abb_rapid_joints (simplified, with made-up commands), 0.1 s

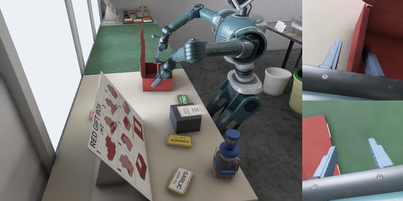R joints 105 64 -125 103 -104 53 -139, 506 -356 46, 35 -2 -94, 5 -100 4, 60. L joints 99 33 -120 115 -135 67 -78, 510 126 61, 62 4 -78, 5 -100 0, 40. Torso joints 408. Base. Camera 437 1251 678, 7 -83 -55, -100 -7 -2
T_ROB_R: MoveAbsJ [105.4,64.3,-124.6,102.9,-103.7,53.4,-139.1], v10, fine, tool0;
T_ROB_R: g_MoveTo 59.6;
T_ROB_L: MoveAbsJ [99.2,32.6,-119.8,114.7,-135.4,66.6,-77.9], v10, fine, tool0;
T_ROB_L: g_MoveTo 39.8;
Set_torso [407.8];
Set_base [0.0,0.0,0.0];

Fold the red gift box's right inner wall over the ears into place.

T_ROB_R: MoveAbsJ [105.6,64.5,-124.6,103.2,-103.8,53.6,-139.0], v20, fine, tool0;
T_ROB_L: MoveAbsJ [99.3,32.6,-119.7,114.9,-135.4,66.7,-77.9], v10, fine, tool0;
Set_base [-0.1,0.1,0.0];
